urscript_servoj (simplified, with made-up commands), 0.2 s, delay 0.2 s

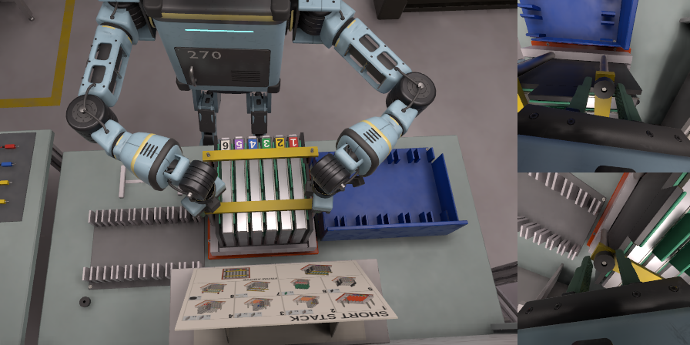R joints 93 13 -86 79 84 -91 -161, 489 -28 1025, 0 0 -100, -74 67 0, 39. L joints 88 50 -79 100 84 -93 135, 464 275 1026, 0 0 -100, 100 -8 0, 39. Torso joints 514. Base. Camera 816 112 2119, -37 0 -93, -3 100 1
right: servoj([1.6280, 0.2245, -1.5095, 1.3860, 1.4744, -1.5957, -2.8178])
right: rq_move(164)
left: servoj([1.5330, 0.8725, -1.3872, 1.7486, 1.4590, -1.6312, 2.3525])
left: rq_move(165)
set_torso([0.514])
set_base([0.000, 0.000, 0.0000])

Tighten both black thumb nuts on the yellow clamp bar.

right: servoj([1.6275, 0.2248, -1.5089, 1.3856, 1.4734, -1.5956, -2.8373])
right: rq_move(201)
left: servoj([1.5330, 0.8711, -1.3872, 1.7474, 1.4581, -1.6333, 2.3662])
left: rq_move(200)
set_base([0.000, 0.000, -0.0001])
